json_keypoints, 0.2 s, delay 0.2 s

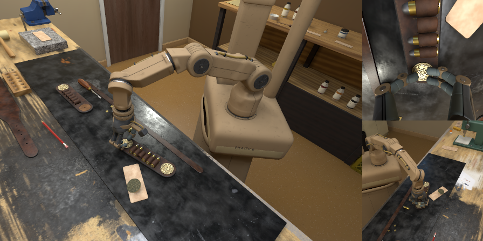R 224 -394 18, 0 0 -100, 85 -53 0, 12, tips 0 -14 108, 10 13 109, -10 13 109. Camera 714 -256 583, -74 5 -67, -3 99 11
{"arm": {"points": [223.7, -393.5, 137.7, 210.1, -385.1, 17.7, 237.6, -402.1, 17.7], "thumb": [0.0, -13.9, 107.8], "index": [9.7, 12.9, 109.1], "middle": [-9.7, 12.8, 108.9]}}

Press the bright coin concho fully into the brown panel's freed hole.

{"arm": {"points": [223.4, -392.4, 124.3, 208.9, -383.7, 4.2, 238.2, -401.8, 4.3], "thumb": [0.0, -14.6, 107.7], "index": [9.7, 13.9, 109.5], "middle": [-9.7, 13.2, 108.9]}}
